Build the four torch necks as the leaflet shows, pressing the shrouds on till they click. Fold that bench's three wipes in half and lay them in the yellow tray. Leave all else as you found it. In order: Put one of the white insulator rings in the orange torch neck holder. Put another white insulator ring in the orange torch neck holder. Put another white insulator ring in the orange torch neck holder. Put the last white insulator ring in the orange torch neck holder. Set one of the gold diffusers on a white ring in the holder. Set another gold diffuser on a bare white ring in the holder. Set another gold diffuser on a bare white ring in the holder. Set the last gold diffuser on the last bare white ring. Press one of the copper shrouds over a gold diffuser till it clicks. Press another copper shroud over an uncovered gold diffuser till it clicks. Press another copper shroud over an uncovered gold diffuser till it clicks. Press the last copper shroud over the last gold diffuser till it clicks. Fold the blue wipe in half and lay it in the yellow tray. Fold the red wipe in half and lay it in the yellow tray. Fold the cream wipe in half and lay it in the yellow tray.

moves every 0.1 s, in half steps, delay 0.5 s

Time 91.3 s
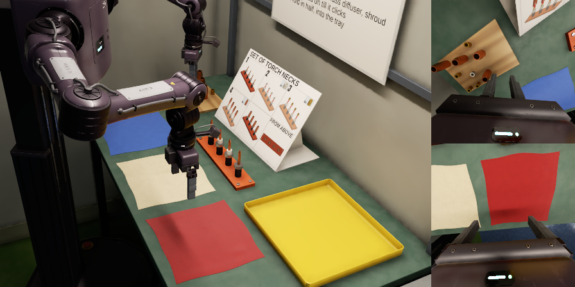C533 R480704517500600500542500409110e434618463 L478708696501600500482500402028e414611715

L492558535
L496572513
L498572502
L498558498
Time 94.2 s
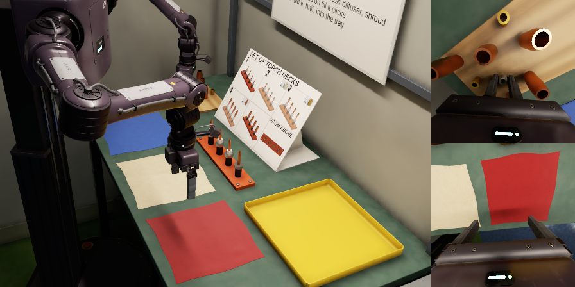C533 R480704517500600500542500409110e434618463 L472738723500600500482500402019e420614714

hold
hold
hold
hold
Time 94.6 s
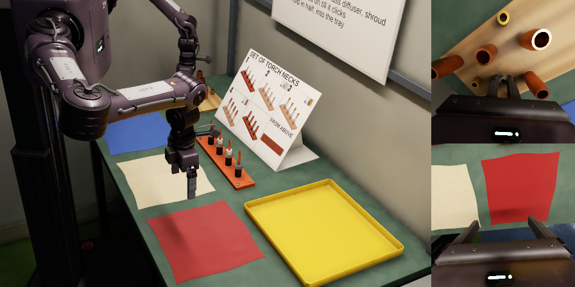C533 R480704517500600500542500409110e434618463 L472738723500600500482500402016e420614714

L496498497
hold
L498498498
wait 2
L498488498
L498476498
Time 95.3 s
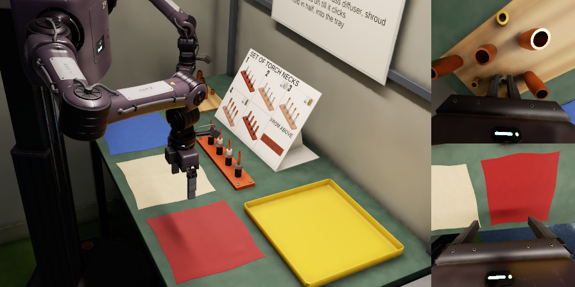C533 R480704517500600500542500409110e434618463 L472738723501600500482500402016e420613714

L498456498
L498436498
L498420498
L499414496
L502426480
L507442461
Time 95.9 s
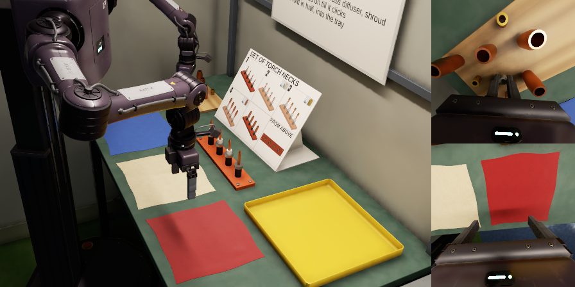C533 R480704517500600500542500409110e434618463 L472734723501600500482500402016e416613715

L513462437
L519480420500500502500
L520488412
L518488410
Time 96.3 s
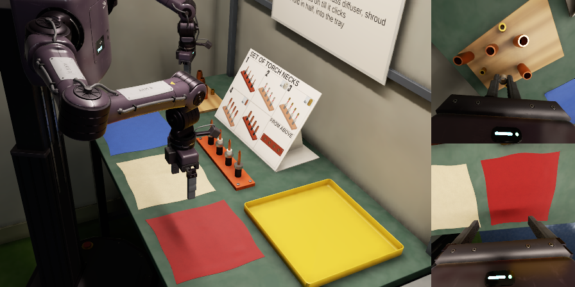C533 R480704517500600500542500409110e434618463 L472719723501600500482500402016e407612715

L518486412500498500500
L518486412
L520486410
L520486412
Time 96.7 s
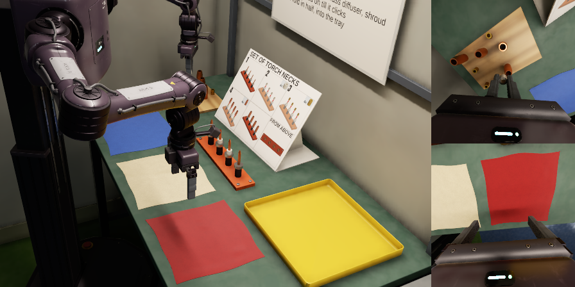C533 R480704517500600500542500409110e434618463 L475710710501600500482500402016e407611715

L520488412500500502500
L518488412
L520488412e573494479
L520488412
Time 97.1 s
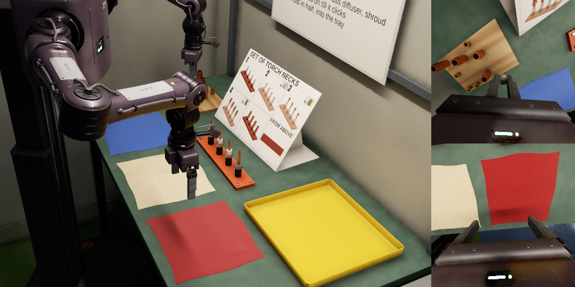C533 R480704517500600500542500409110e434618463 L480707688500600500483500402016e418611714

L524490413
L525496415
L531500416
L533502417e577500445
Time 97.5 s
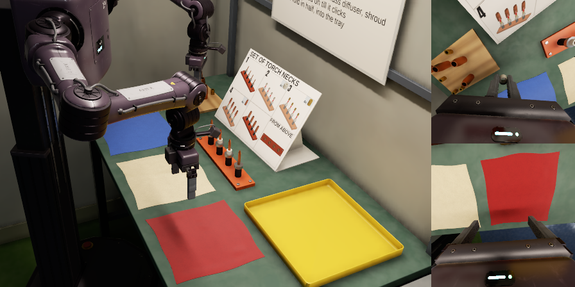C533 R480704517500600500542500409110e434618463 L485705671500600500483500401016e429611712

L533500417e574498438
L533498417
L531500416
L531502416
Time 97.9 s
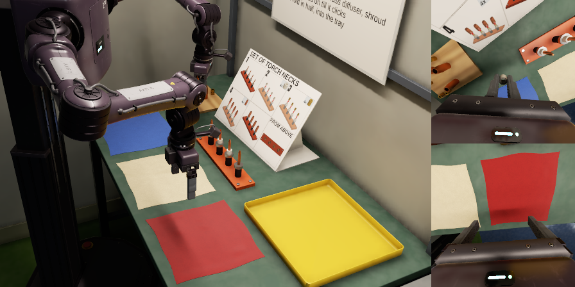C533 R480704517500600500542500409110e434618463 L490704652499600501483500401016e446611704

L531502418e555488422
L531500418e549482417
L533498419e544496416
L533500417e536508415
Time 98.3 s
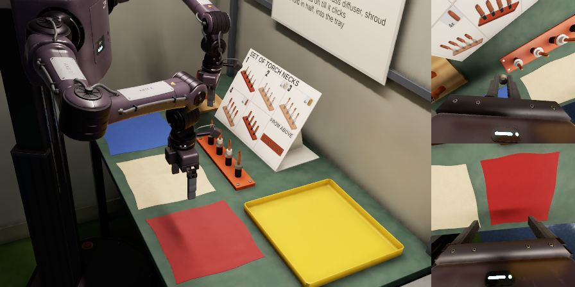C533 R480704517500600500542500409110e434618463 L499704630499600500483500401016e465611688

L533502419e530510414
L531502418e524510411
L531500418e519504406
L531500420
